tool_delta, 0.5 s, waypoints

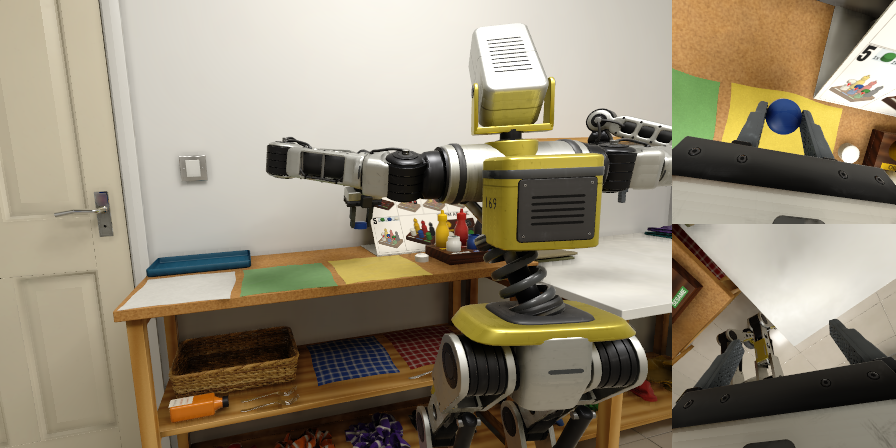R 716 109 1018, 0 100 0, 98 0 -22, 110. L 72 175 1178, -9 93 36, 97 0 24, 42. Base. Camera 301, -1 15 99, 100 4 0

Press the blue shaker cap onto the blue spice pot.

R500500500 L468582472500498500490 B500500500
